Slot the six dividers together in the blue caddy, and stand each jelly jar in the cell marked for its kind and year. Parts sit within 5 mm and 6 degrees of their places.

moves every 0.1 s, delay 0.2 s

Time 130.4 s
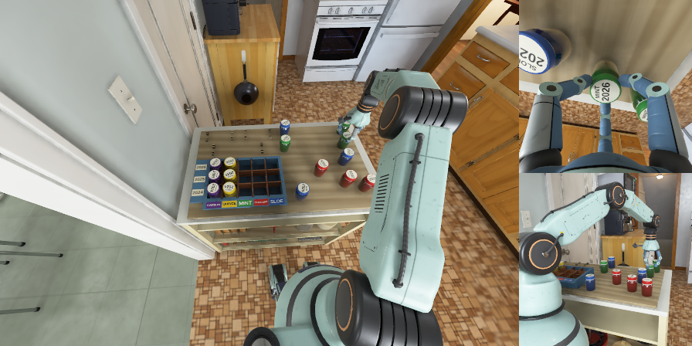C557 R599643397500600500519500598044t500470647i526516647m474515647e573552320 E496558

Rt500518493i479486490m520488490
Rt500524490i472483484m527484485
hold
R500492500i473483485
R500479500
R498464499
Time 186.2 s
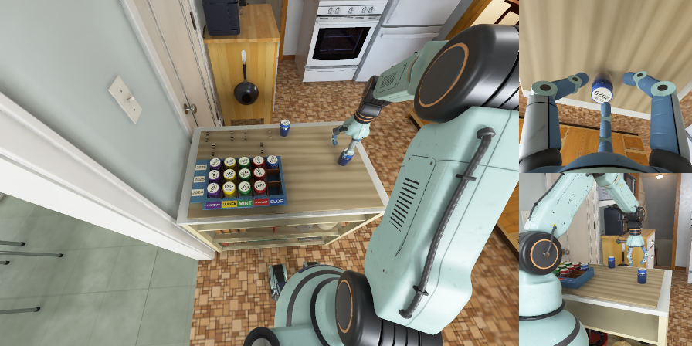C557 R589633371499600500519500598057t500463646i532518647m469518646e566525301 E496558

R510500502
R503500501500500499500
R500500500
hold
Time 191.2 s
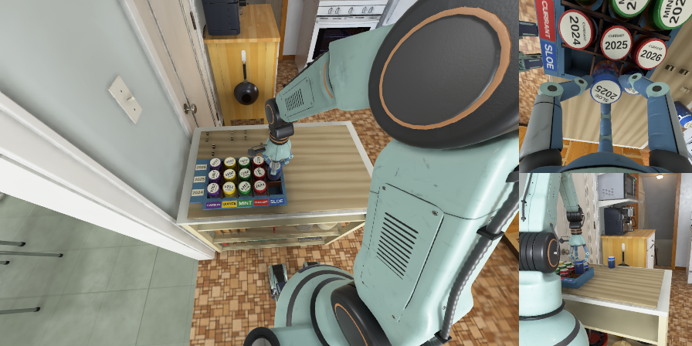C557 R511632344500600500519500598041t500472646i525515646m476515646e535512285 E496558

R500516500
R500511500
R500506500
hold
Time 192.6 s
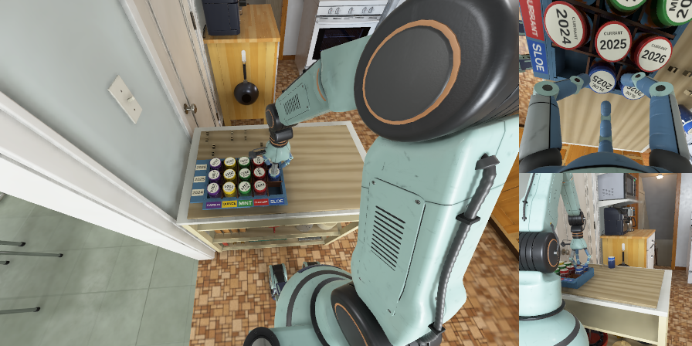C557 R512633349500600500519500598055t500464646i531518647m470518646e535514289 E496558

R514498553503500500500
R513500552504500500500
R512501552504500500500
R513501554504500500500
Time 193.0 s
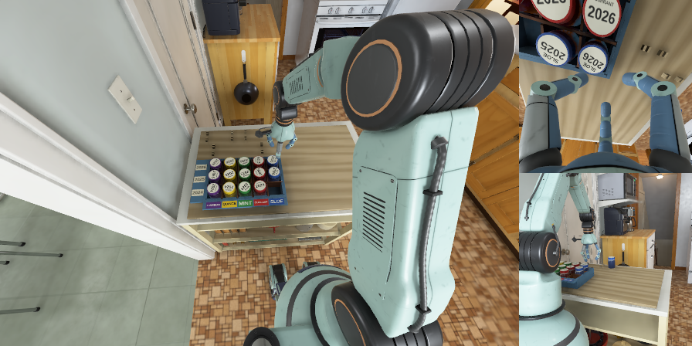C557 R517632372499600503518497598057t500463646i531518647m469519646e536522299 E496558

R513501553504500501500
R513501552504500501500
R513500552504500500500
R512500550504500500500
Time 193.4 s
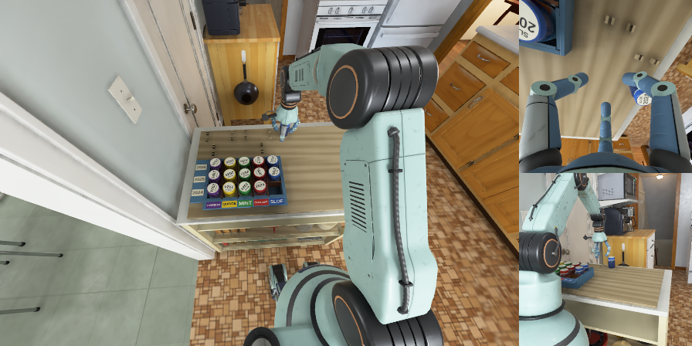C557 R523632395498600508519493598057t500463646i531518647m469519646e538535312 E496558

R511501545503500500500
R508501535
R504500522
R502499511
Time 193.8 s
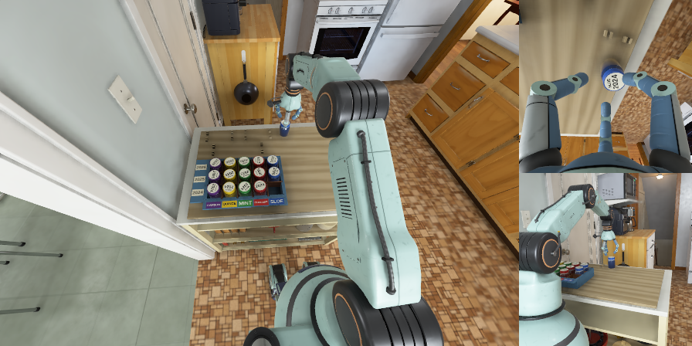C557 R527632414498599511518490598057t500463646i531518647m469519646e539553323 E496558

hold
R500500500501500500500
hold
hold
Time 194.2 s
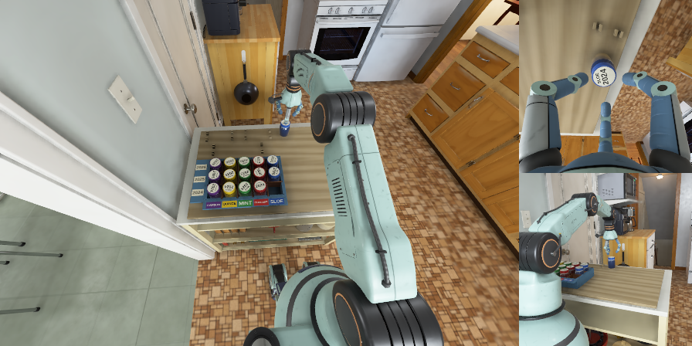C557 R528632417498599511518489598057t500463646i531518647m469519646e539557325 E496558

hold
hold
R500513501
R500526502501501500500t500504500i496497500m504497500
R500529502
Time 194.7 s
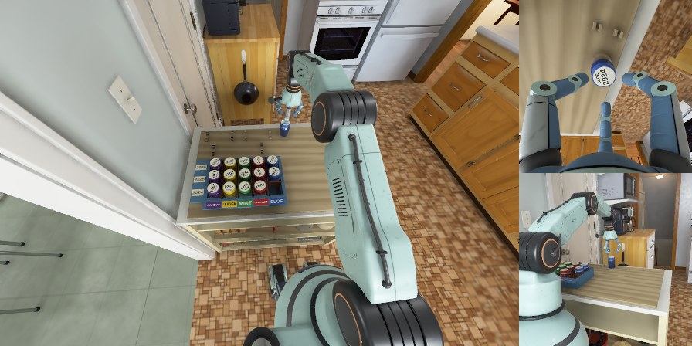C557 R528634417498599512518489598057t500463646i531518647m469519646e539557325 E496558

R499520501t500504500i496497500
R500511500t500504500i496498500m504498500
R500504500t500504500i496498500m504498500
Rt500499500i495498500m504498500
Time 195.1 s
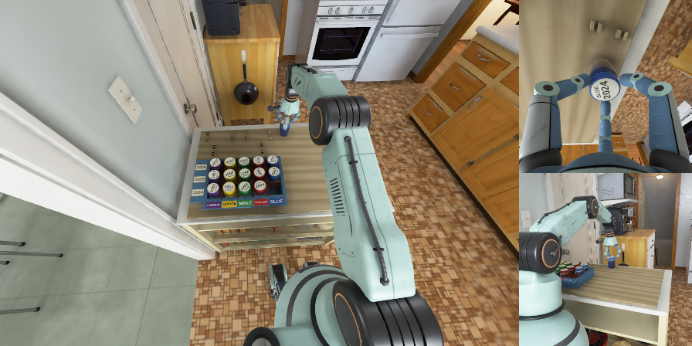C557 R528643418498599513519488597048t500467646i528516647m473516646e539560326 E496558

Ri500500499m501499500
Rt500508498i490494496m509494497
Rt500517494i480488490m519489491
R500498500t500523491i472484485m527485485
R500487500
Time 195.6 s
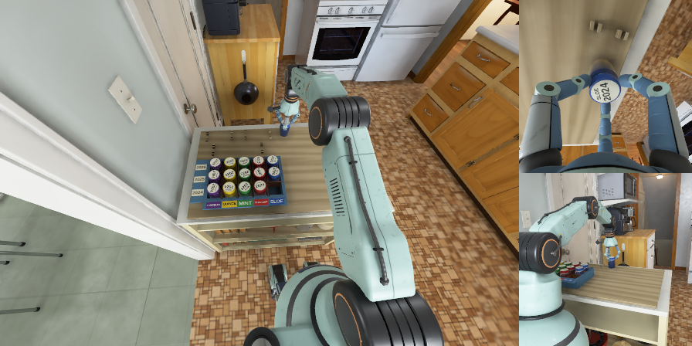C557 R528643418498599513519488597042t500470646i525515646m476514646e539561326 E496558

R500472500i474485486
R499458496m525486486
R498452491
R496457477
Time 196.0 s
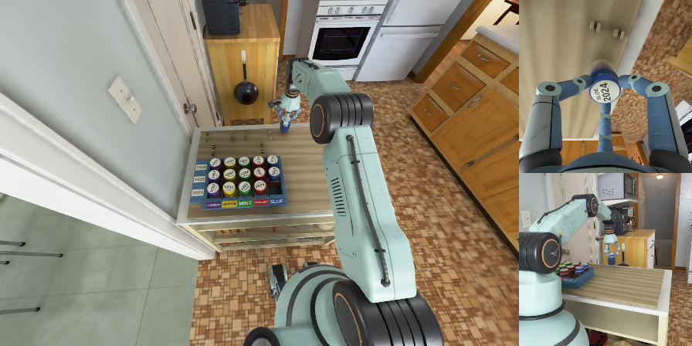C557 R527632417498599513519488597041t500470646i525514646m476514646e539556324 E496558

R493468462499500500500
R491482452
R490493448
R490498447
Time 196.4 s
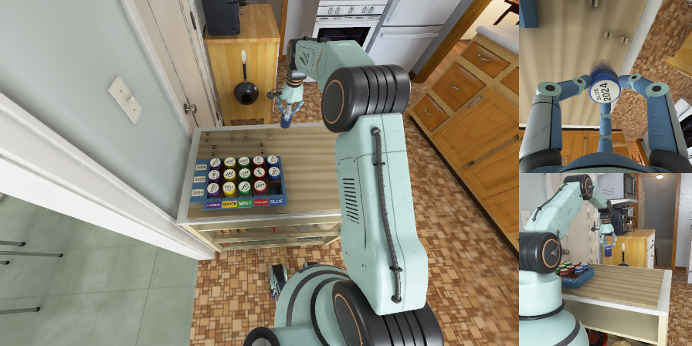C557 R525619403498599513519488597041t500470646i525514646m476514646e539535312 E496558

R490499446498499500500
R490500447
R490500446
R490499447
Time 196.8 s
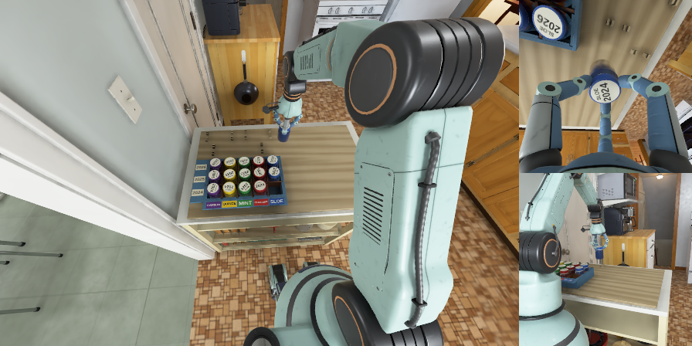C557 R521619379498599512518488598041t500470646i525514646m476514646e539518296 E496558

R491499448
R491499448498500500500
R490499447
R490500447
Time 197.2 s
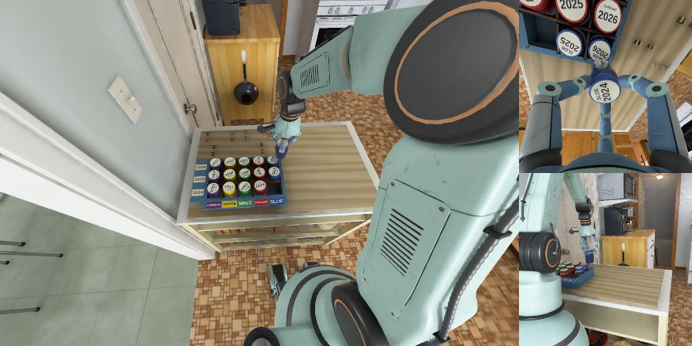C557 R517619359498599512518489598041t500470646i525514646m476514646e539510284 E496558

R490502448
R491510454
R493517465
R496518481498500500500
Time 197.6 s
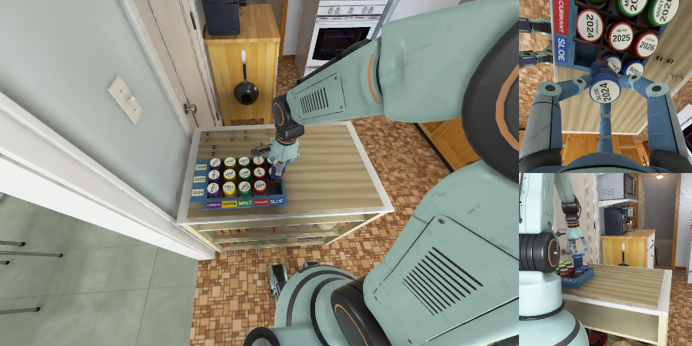C557 R513621334499599511518489598041t500470646i525514646m476514646e541503267 E496558

R499516493
R500508500
R500502500500500500500
hold
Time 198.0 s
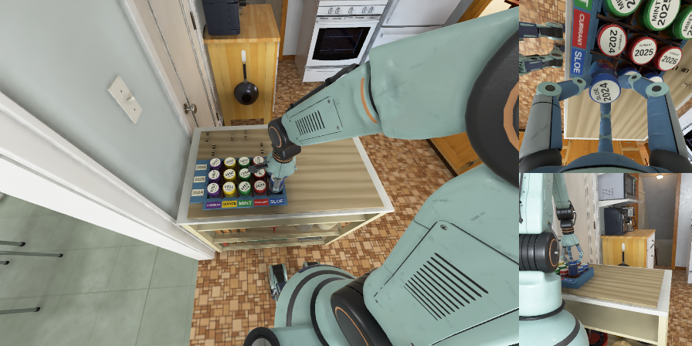C557 R512627329499600510518491598041t500470646i525514646m476514646e540503268 E496558

hold
hold
R501503502
R501506502
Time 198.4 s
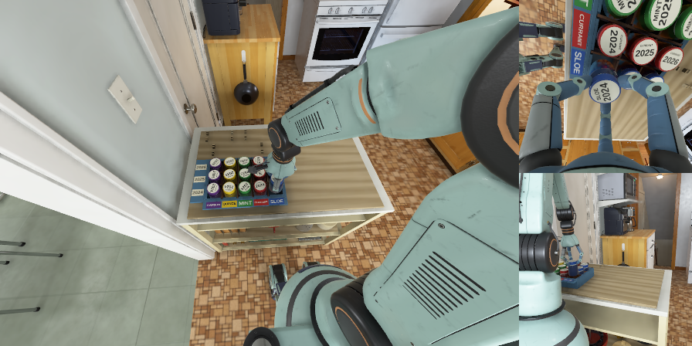C557 R512627329499600510518491598041t500470646i525514646m476514646e540503268 E496558

R500509501
R500512500
R500517500
R500520500
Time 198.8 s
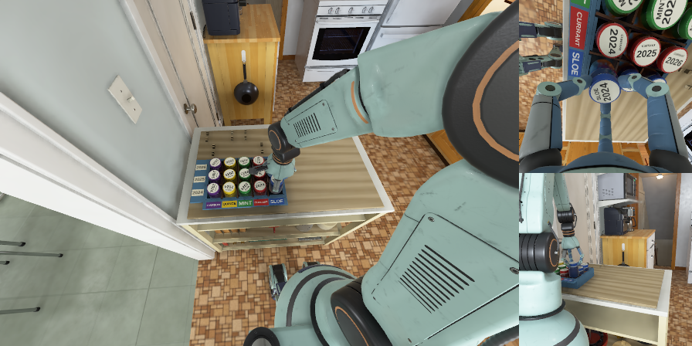C557 R512631329499600510519491598041t500470646i525514646m476514646e539505271 E496558

R500519500i474486487m524486487
R500516500500501501500
R500511500
R500506500500500500500
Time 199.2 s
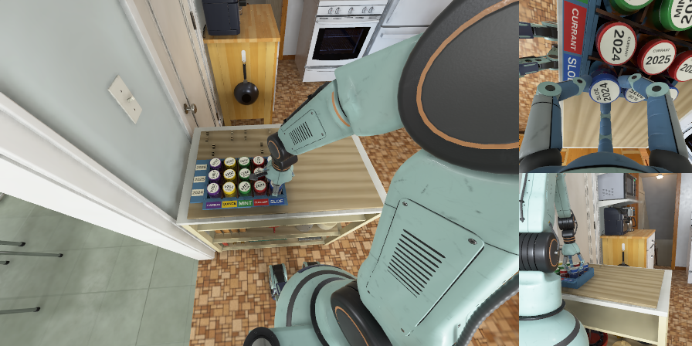C557 R512640329498600510519491598041t500470646i524514646m476514646e536508277 E496558

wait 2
Rt500516494i480489491m519489491
R501500500t500506498i493496498m507496498
R500499500t500499500i501500500m499500500
R500496500t500497500i502502500m497501500
R500486500t500495500i504502500m496502500
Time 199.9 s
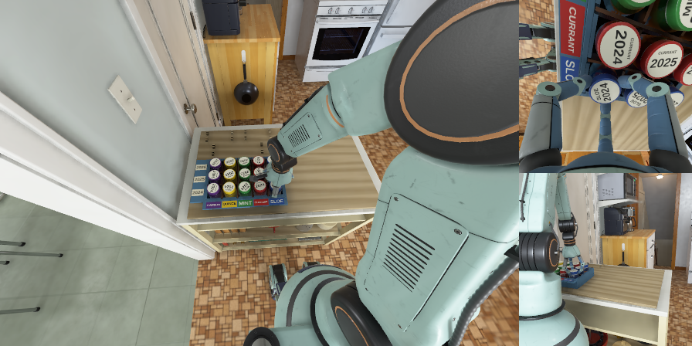C557 R512641329498600510519491598042t500469646i525515646m476514646e536508278 E496558

R502474500t500500499i500500499m500500499
R510463499499500500500t500494500i506503500m493504500
R520458499498500500500t500482501i516509501m483510501
R533464498497500499500t500474501i524514501m476514501
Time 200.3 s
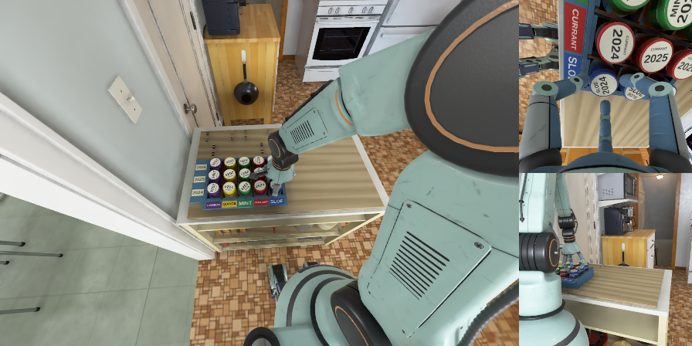C557 R513633329498600510519491598049t500466646i527516646m473515646e540504270 E496558

R544474498495500499500
R547482498494500499500
R546486498495500498500m495503499
R535490498497500498500
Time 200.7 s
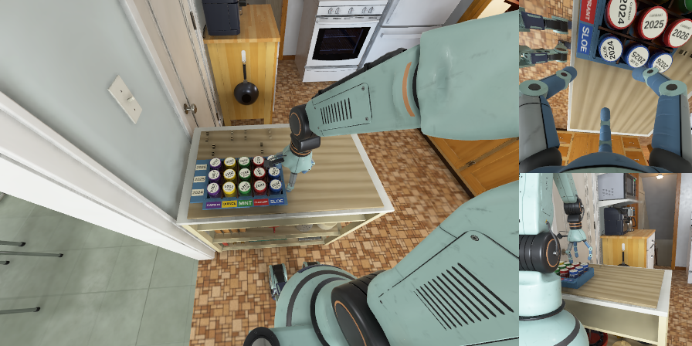C557 R528619328498600504519496598099t500441647i549529647m451528647e546501261 E496558

R522494498498500499500m499501500
R510498499i501500500
hold
hold
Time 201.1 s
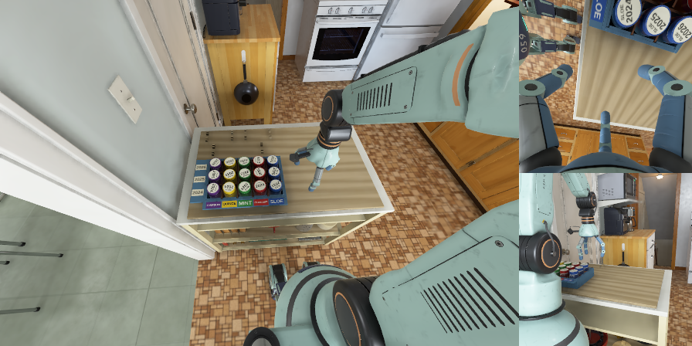C557 R541615327499600500519500598104t500440647i552530647m448530646e547500258 E496558

hold
hold
hold
hold
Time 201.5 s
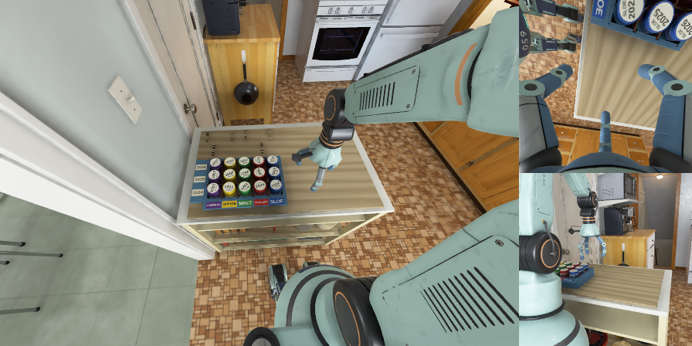C557 R541615327500600500519500598104t500440647i552530647m448530647e547500258 E496558

hold
hold
hold
hold
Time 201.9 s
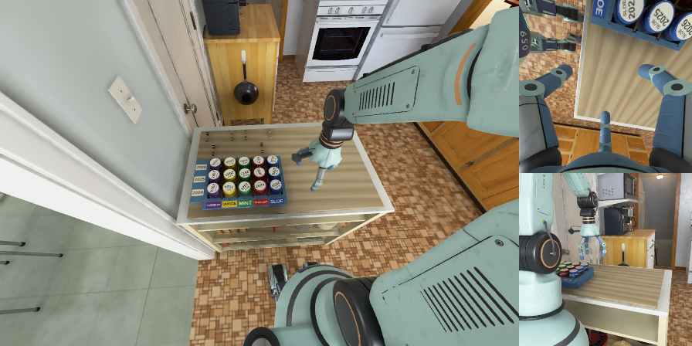C557 R541615327500600500519500598104t500440647i552530647m448530647e547500258 E496558

hold
hold
hold
hold
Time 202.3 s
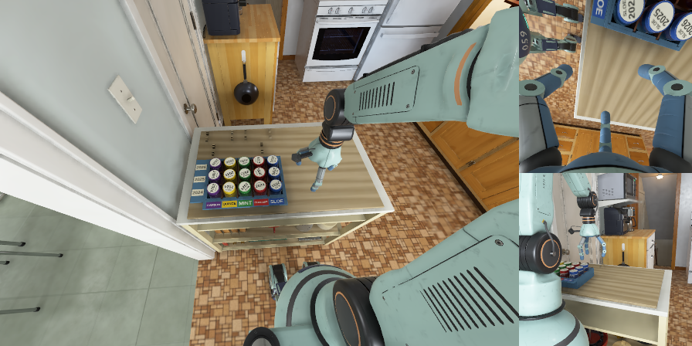C557 R541615327500600500519500598104t500440647i552530647m448530647e547500258 E496558

done
